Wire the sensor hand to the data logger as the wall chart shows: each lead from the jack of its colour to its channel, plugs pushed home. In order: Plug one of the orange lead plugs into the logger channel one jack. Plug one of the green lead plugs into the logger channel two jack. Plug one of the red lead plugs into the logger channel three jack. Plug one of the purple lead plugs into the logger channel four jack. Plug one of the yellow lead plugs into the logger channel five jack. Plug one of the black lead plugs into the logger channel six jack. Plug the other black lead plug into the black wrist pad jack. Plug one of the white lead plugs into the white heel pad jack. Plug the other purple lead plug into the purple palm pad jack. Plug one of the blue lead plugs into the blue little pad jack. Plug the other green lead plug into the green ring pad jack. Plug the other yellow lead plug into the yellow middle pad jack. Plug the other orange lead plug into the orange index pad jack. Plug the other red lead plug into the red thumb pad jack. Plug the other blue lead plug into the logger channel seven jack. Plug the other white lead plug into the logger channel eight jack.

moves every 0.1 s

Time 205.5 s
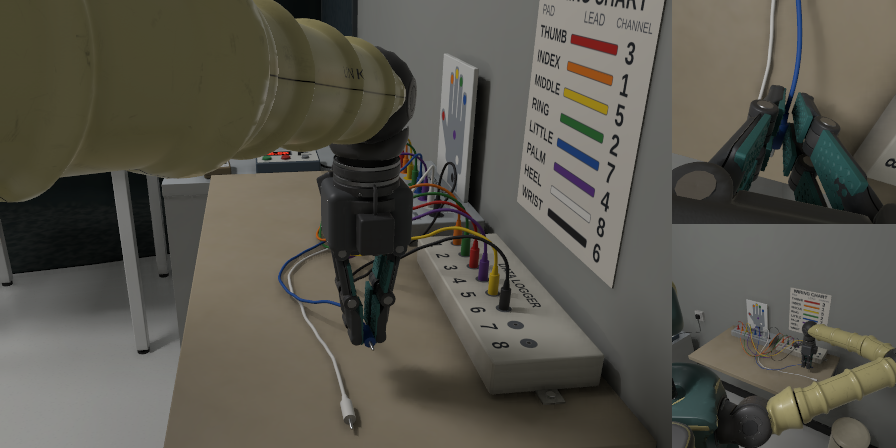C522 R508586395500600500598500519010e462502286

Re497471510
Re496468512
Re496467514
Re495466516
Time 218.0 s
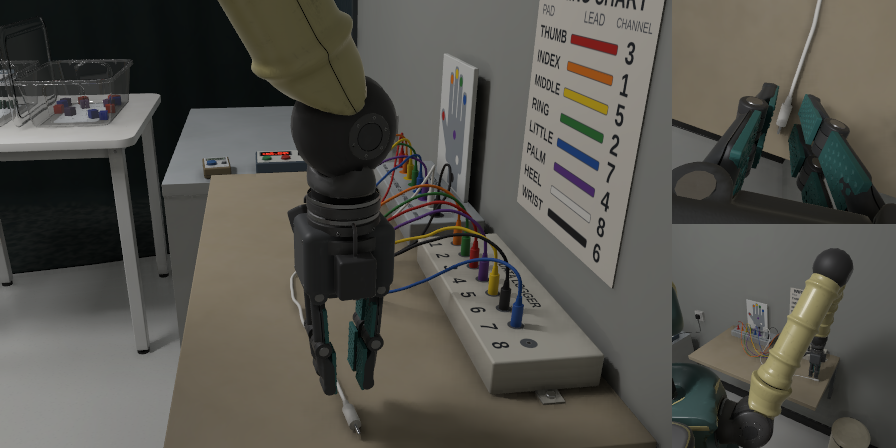C522 R502589379500600500597500526022e442431350

R500499500500500500500
R500499500
R500501500
R501509501
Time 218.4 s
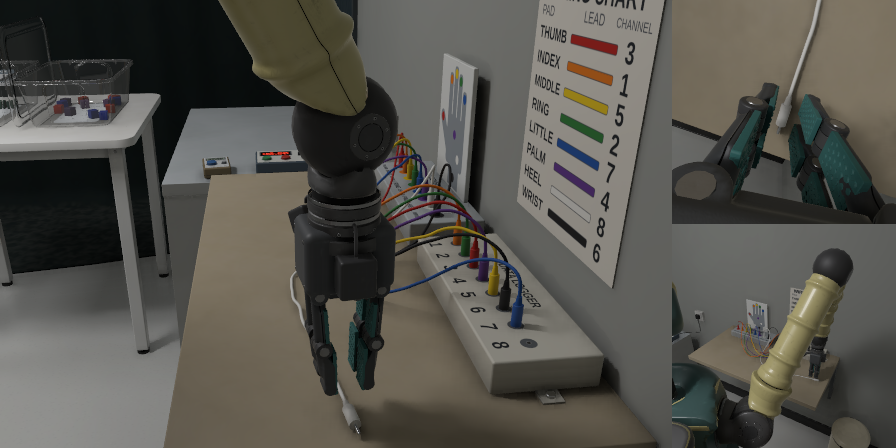C522 R503590379500600500596500526022e442431350

R502517502500499500500
R502520502
R501518501
R500513500
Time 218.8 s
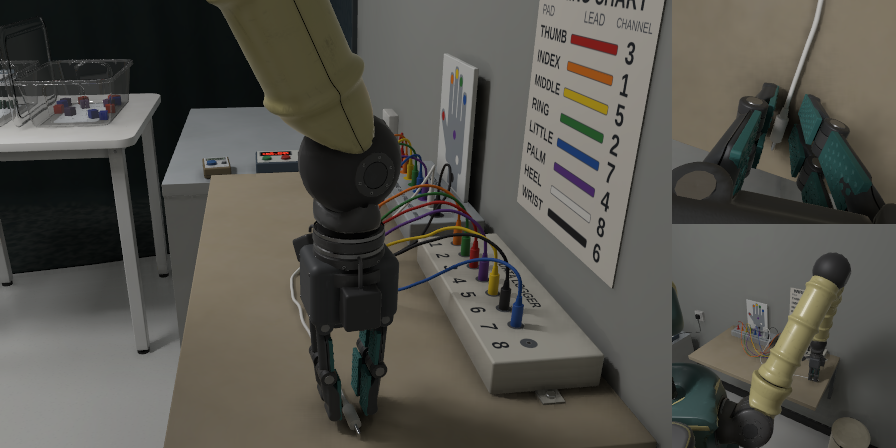C522 R503598380500600500596500527022e448435353

R500509500
hold
hold
hold
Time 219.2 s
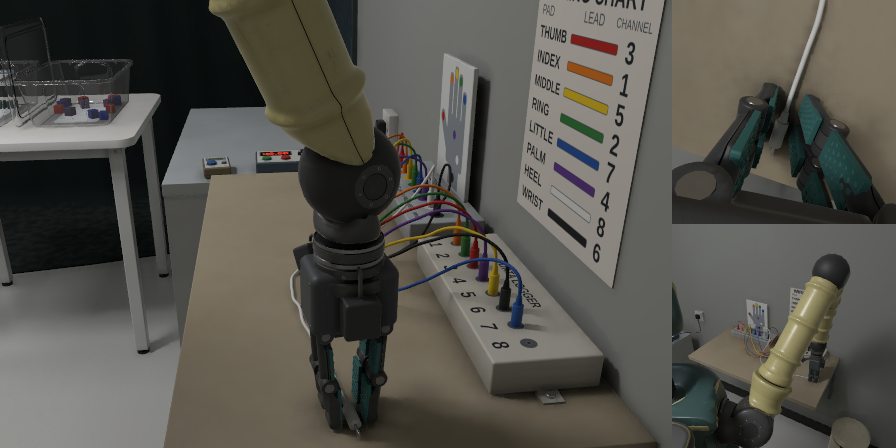C522 R504600380500600500596500527022e450437354

R499500500500500500477
hold
hold
hold
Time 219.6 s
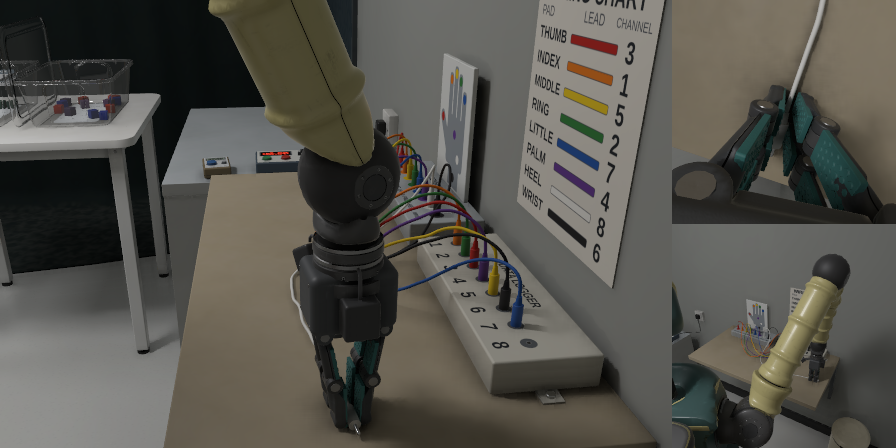C522 R503600380500600500596500527010e450437354

hold
hold
R500495501e497498495
R500488501500501499500
R500479500502503497500
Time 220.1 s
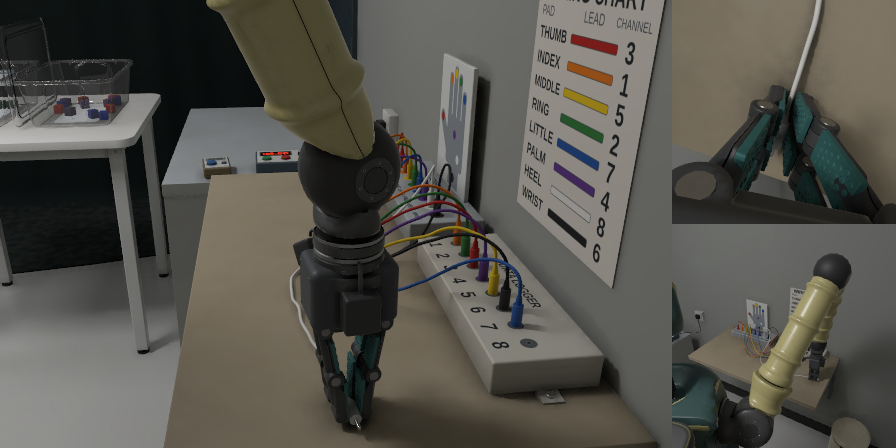C522 R504597380500600500596500527010e448435353

R500472500503506495500
R500468501505510493500
R502470501506513491500
R504477502506514490500
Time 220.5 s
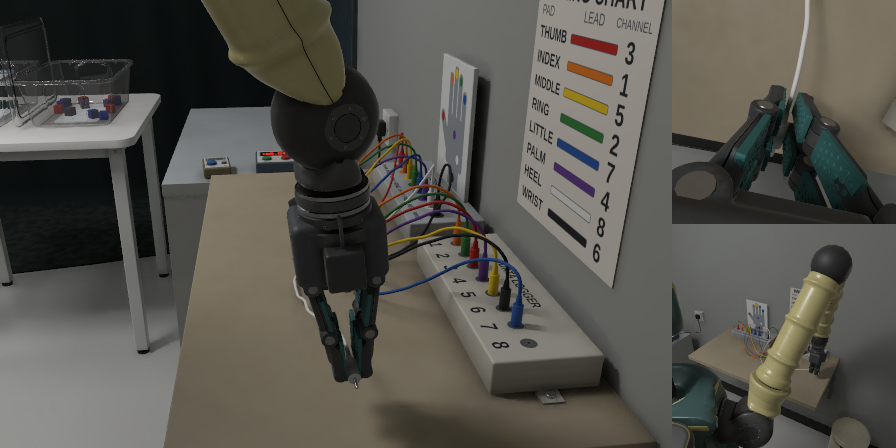C522 R504585380511599507598488513010e436427350

R508484503507514489500
R512491505507513489500
R514495505507513488500
R514497505507513488500
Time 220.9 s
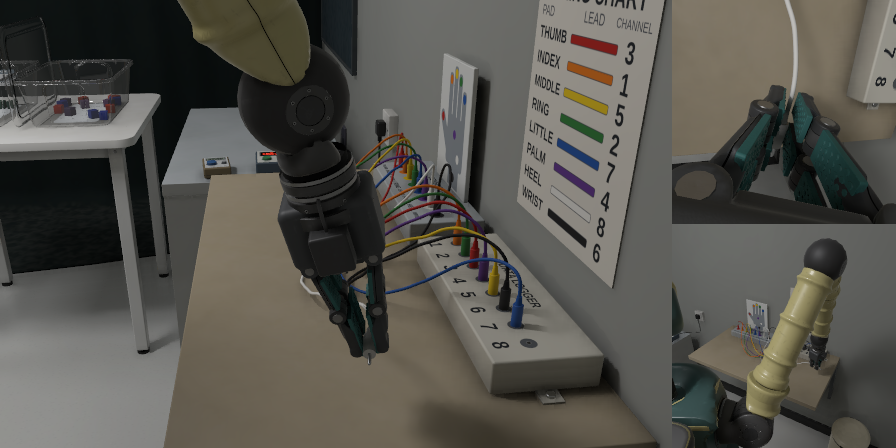C522 R509580382529595513595472491010e431424353

R514497505507513488500
R515497505508512487500
R515498505508512487500
R515497505509512487500e507503511
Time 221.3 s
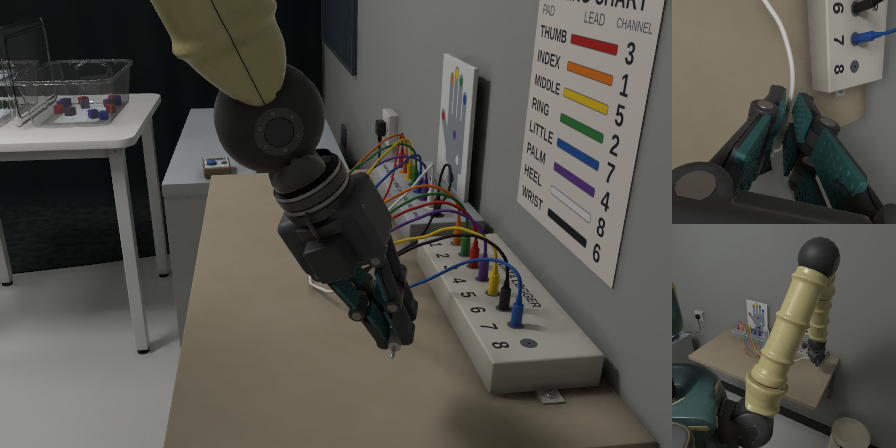C522 R514579384546587516587459472010e432424358

R515496506509511487500
R515497506509510486500
R515497506509510487500
R516497506510509487500
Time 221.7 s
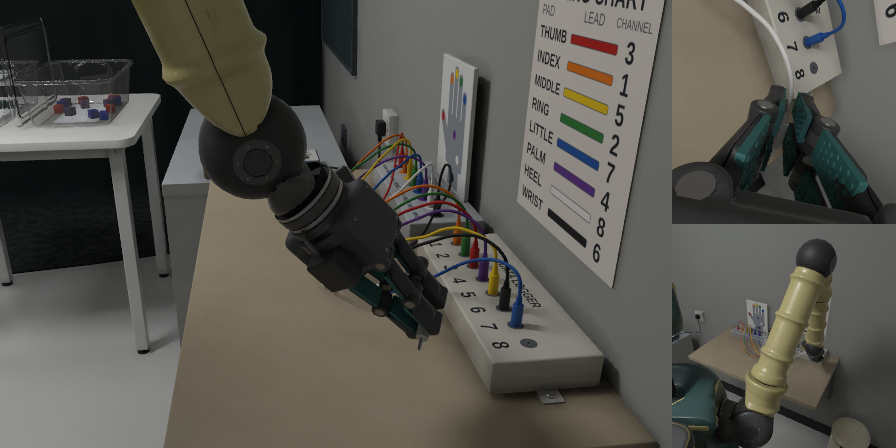C522 R522578387567573518570448450010e436426361

R516497506511509487500e518513492
R516497505512509487500e520515489
R516497506512508487500e522517486
R516496506512507487500e523519481
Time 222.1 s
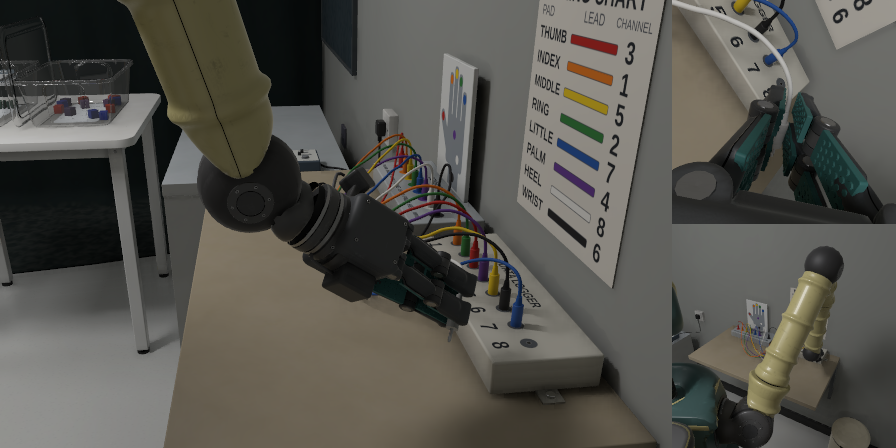C522 R529576389581555519552447433010e444432357

R516496506513507487500e523522478
R516497506514506488500e524525475
R517497507515505488500e524527474
R517496506515505489500
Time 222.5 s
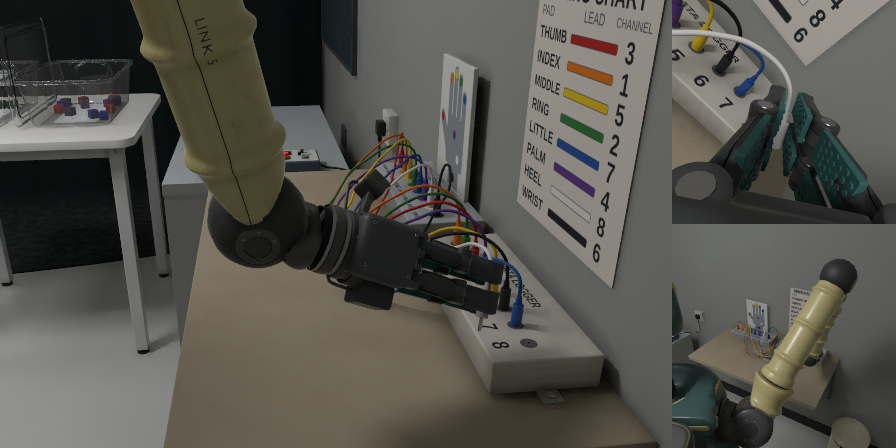C522 R537575392591536520536455418010e454442348

R516496506515505490500
R516496507516505490500
R517497506517505491500e522531477
R515499506517504491500
